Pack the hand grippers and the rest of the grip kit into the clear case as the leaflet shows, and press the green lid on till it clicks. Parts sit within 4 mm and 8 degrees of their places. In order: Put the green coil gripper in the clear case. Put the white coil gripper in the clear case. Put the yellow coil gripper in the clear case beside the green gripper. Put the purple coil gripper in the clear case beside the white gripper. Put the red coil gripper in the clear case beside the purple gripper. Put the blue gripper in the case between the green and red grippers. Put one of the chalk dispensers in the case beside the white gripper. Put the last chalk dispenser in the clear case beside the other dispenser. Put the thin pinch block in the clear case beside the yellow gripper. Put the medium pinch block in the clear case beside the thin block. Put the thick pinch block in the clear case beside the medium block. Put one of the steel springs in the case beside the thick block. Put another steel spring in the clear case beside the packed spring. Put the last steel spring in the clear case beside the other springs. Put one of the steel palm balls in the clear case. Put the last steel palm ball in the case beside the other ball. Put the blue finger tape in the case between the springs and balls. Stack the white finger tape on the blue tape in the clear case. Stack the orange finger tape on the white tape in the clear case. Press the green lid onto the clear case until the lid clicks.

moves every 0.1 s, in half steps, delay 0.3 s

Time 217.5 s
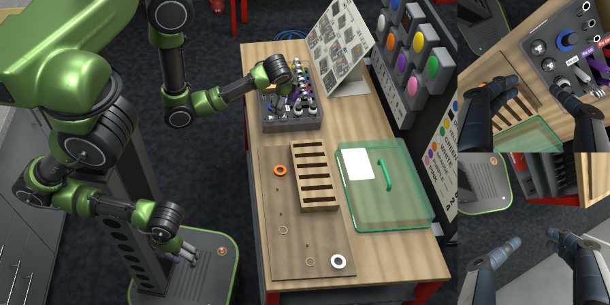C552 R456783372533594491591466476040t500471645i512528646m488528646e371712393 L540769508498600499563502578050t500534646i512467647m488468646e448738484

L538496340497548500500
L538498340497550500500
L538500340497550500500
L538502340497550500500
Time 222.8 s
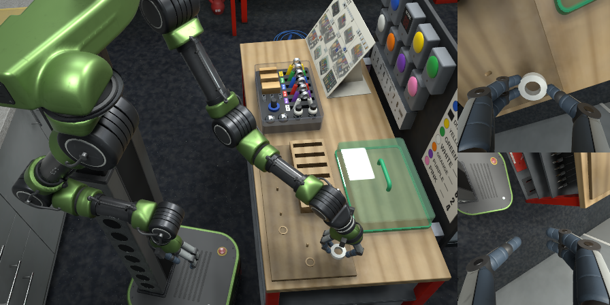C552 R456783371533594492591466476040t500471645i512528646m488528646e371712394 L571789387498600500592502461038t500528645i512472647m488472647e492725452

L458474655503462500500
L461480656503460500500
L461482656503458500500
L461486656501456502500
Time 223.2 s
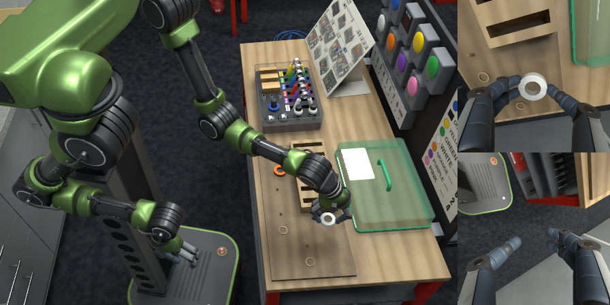C552 R456783372533594491591466476040t500471645i512528646m488528646e371712394 L564783412499600499598501480038t500528645i512472647m488472647e479734468

L458488655501456502500
L458490655501454502500
L459492657503454500500
L459494657503454500500
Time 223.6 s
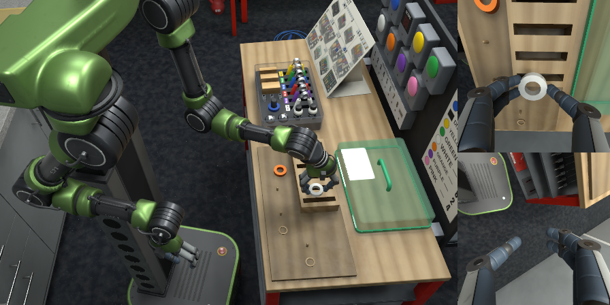C552 R456783371533594491591466476040t500471645i512528646m488528646e371712394 L558780437499600499600501504038t500528645i512472647m488472647e467738479

L461494656502454499500
L461496656500454500500
L461496656501454502500
L459498657501456502500
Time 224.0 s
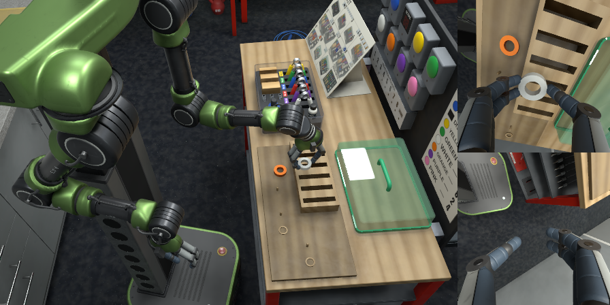C552 R456783372533594491591466476040t500471645i512528646m488528646e371712394 L551779463499600499596502530038t500528645i512472647m488472647e455738486

L459498657503456500500
L459500657503458500500
L460500654503460500500
L460502654503462500500
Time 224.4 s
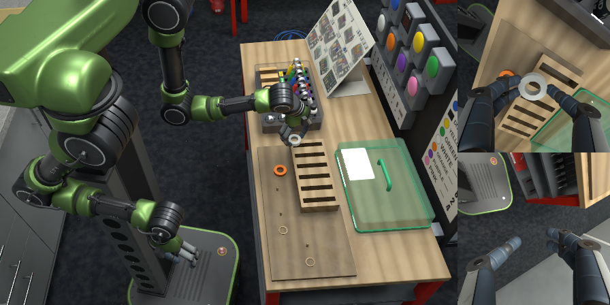C552 R456783372533594491591466476040t500471645i512528646m488528646e371712394 L545778489499600498585502553038t500528645i512472647m488472647e446738486

L461502656503464500500
L463504652503468500500
L466504639503472500500
L470506621503478500500
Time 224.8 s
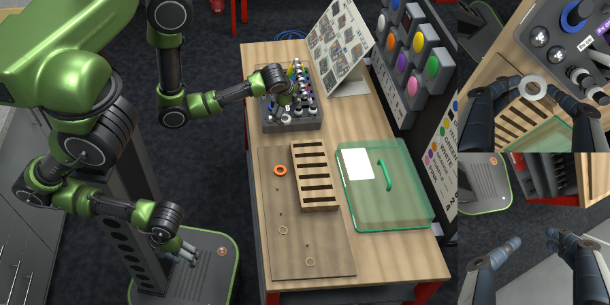C552 R456783372533594491591466476040t500471645i512528646m488528646e371712394 L538778515499600498571502570038t500528645i512472647m488472647e444738482

L476508592
L483510565501492502500
L490506537
hold
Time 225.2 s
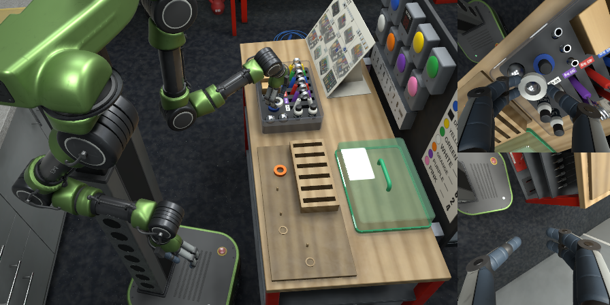C552 R456783372533594491591466476040t500471645i512528646m488528646e371712394 L533779536499600498561502579038t500528645i512472647m488472647e449738481

hold
hold
hold
hold
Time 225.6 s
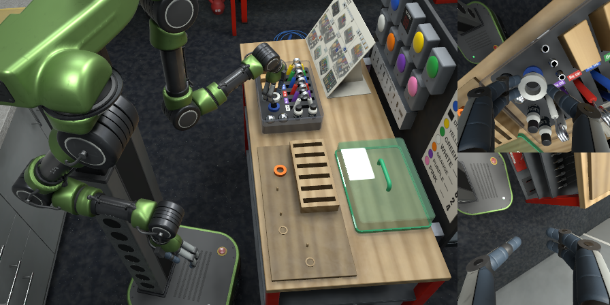C552 R456783372533594491591466476040t500471645i512528646m488528646e371712394 L532780541499600498559502580038t500528645i512472647m488472647e451738481

hold
L502500499
L500500497
hold
L500500497
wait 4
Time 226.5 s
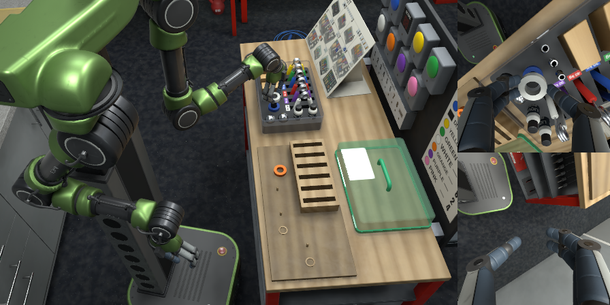C552 R456783372533594491591466476040t500471645i512528646m488528646e371712394 L532780541499600498559502580038t500528645i512472647m488472647e451738481

L499500498498502501500
L499504498
L499508498
L499510498
L499512498
L499514498
L500514500t500490498m500510497
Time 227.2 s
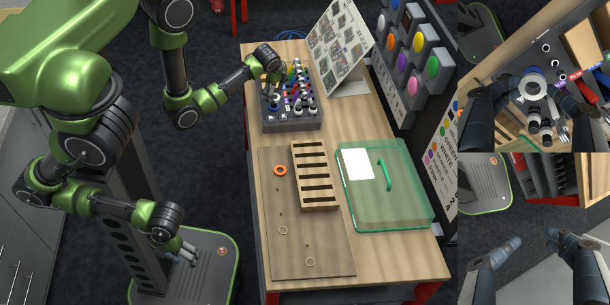C552 R456783372533594491591466476040t500471645i512528646m488528646e371712394 L532781540498600497560503580038t500528645i512472647m488472647e451738482

L500514500
L500512500
L497512500
L499514498
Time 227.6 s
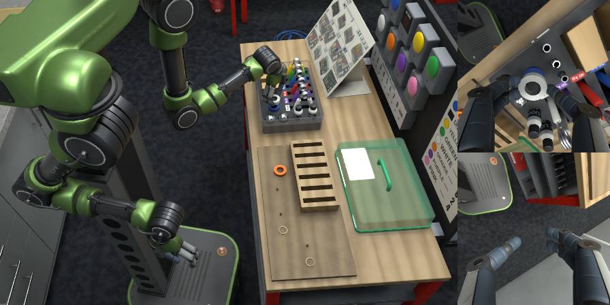C552 R456783372533594491591466476040t500471645i512528646m488528646e371712394 L532783540498600497560503580038t500528645i512472647m488472646e450738481

L500514500
L500514500
L500512500
L499512498
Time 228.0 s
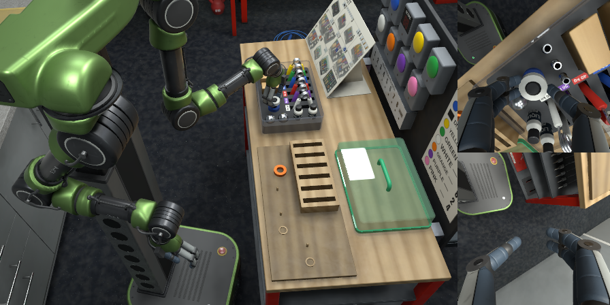C552 R456783372533594491591466476040t500471645i512528646m488528646e371712394 L532786540498600497560503580038t500528645i512473647m488473646e450738481

L499514498
L499514498
L500512500
hold
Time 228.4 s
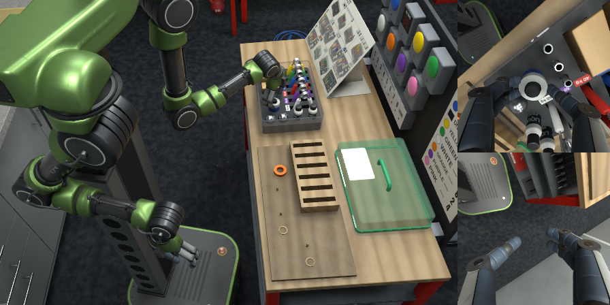C552 R456783372533594491591466476040t500471645i512528646m488528646e371712394 L532788540498600497560503580038t500529645i512473647m488473646e450738481

hold
hold
Lt500492498i500507498m500507498
Lt500497500i500502500m500502500
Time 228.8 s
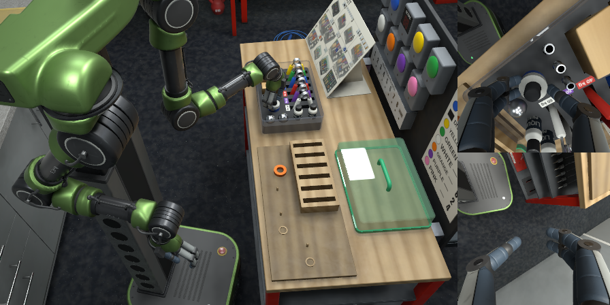C552 R456783372533594491591466476040t500471645i512528646m488528646e371712394 L532790540498600497560503580038t500528645i512473647m488473646e450738481

Lt500501500i500499500m500499500
Lt500502500i500498500m500498500
Lt500503500i500497500m500497500
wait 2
Li500498500
L499496498i500499500
L499478498
L500456493t500502500i500498500m500498500
L501434474500498500500
L502424446500496500500
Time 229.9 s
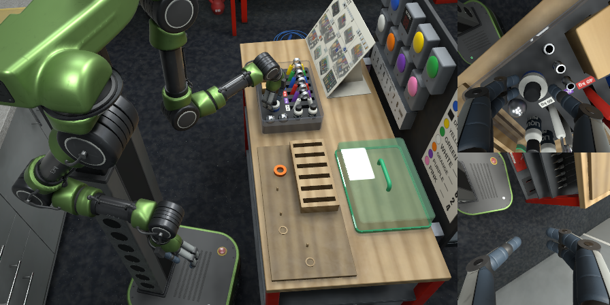C552 R456783372533594491591466476040t500471645i512528646m488528646e371712394 L532790540498600497560503580046t500532646i512469647m488469646e450738481

L501434407500494500500
L503452376500492500500
L502472354500490500500
L502486347498490501500
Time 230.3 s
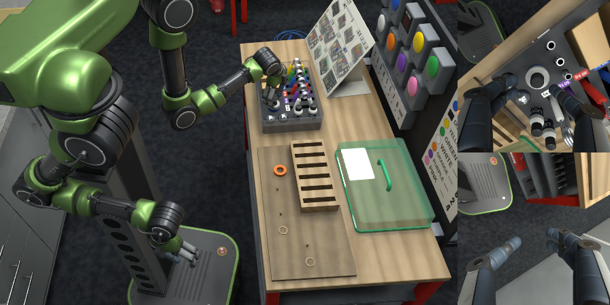C552 R456783372533594491591466476040t500471645i512528646m488528646e371712394 L532779535498600498559503581049t500534646i512467647m488468646e448738481

L502498344498490501500
L503506346498490501500
L505514345500490500500
L504524348500490500500
